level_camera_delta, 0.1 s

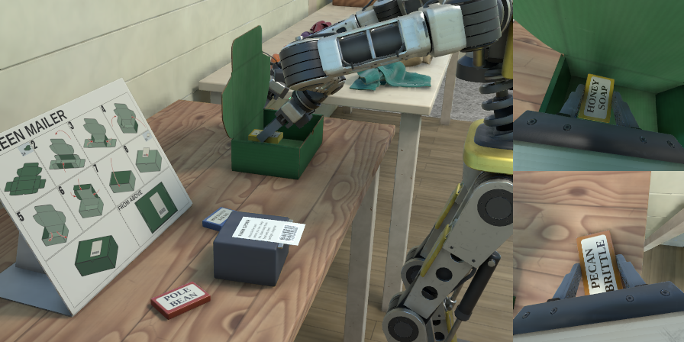R 0 594 1804, -55 84 0, 1 0 100, 62. L 26 532 1448, -67 71 22, 31 0 95, 48. Base. Camera 612, 0 40 92, 100 0 0

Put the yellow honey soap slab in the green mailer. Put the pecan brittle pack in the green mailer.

R500500500500500500499 L490535502500501500497 B500500500
